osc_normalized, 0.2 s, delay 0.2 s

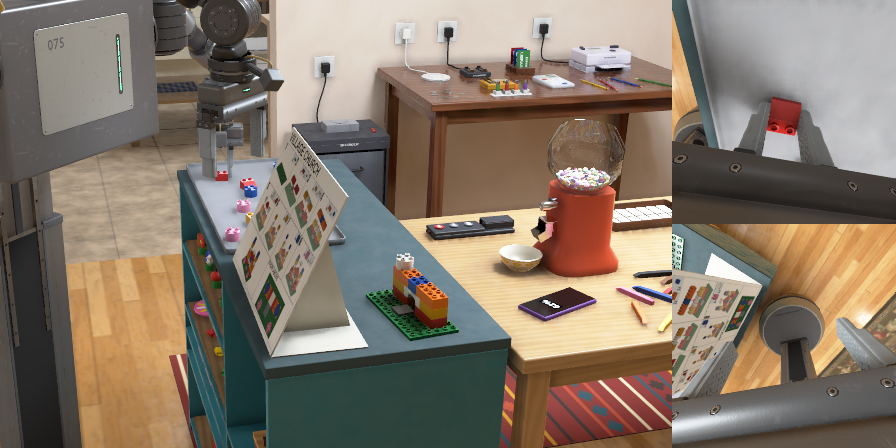R 456 -38 363, 0 0 -100, 0 -100 0, 110. L -150 734 23, 0 0 -100, 81 59 0, 31. Base. Camera 1295 -1184 803, -47 81 -36, 86 51 2

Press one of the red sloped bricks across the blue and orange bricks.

[0.000, 0.000, 0.000, 0.000, 0.000, 0.000, -1.00, 0.000, 0.001, 0.060, 0.000, 0.000, 0.000, 1.00, 0.000, 0.000, 0.000]
